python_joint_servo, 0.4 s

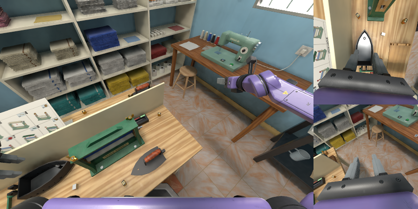R joints 135 79 47 115 51 48 30, 603 -349 325, 82 9 -57, 11 -99 0, 38. L joints 119 138 81 124 39 137 -127, 221 529 220, 11 -20 -97, -91 -42 -2, 42. Torso joints 833. Base. Head 0 50. Camera 126 0 704, 64 0 -77, 0 -100 0
right.servo_j([2.359, 1.383, 0.828, 2.015, 0.896, 0.845, 0.520])
right.gripper.move(0.038)
left.servo_j([2.081, 2.409, 1.418, 2.161, 0.689, 2.391, -2.221])
left.gripper.move(0.042)
torso.move(0.833)
base.move(0.000, 0.000, 0.000)
head.move(-0.001, 0.878)

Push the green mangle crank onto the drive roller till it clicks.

right.servo_j([2.360, 1.381, 0.828, 2.015, 0.895, 0.847, 0.520])
left.servo_j([2.083, 2.463, 1.363, 1.832, 0.698, 2.262, -2.436])
